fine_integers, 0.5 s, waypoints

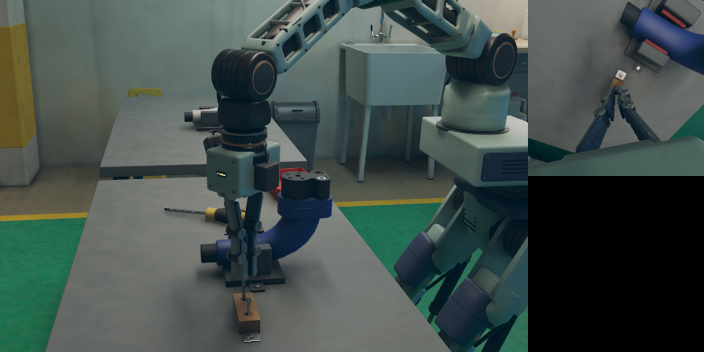R 564 371 79, -1 0 -100, -72 -69 1, 8. Base. Camera 662 1175 476, -15 -94 -30, -99 15 2
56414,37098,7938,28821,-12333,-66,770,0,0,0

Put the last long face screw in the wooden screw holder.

56405,37057,5750,28840,-12341,-39,0,19,0,0
